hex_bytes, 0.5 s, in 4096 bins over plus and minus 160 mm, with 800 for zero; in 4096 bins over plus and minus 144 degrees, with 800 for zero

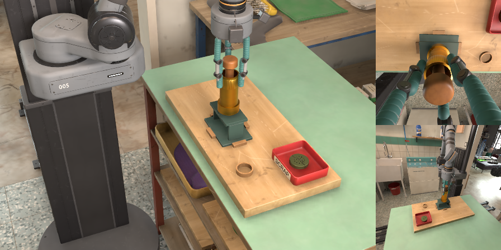R 91 761 1159, -1 100 0, 91 1 -42, 48. Base. Camera 962, -1 62 79, 100 2 0

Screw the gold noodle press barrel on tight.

800800800800800800787800800800
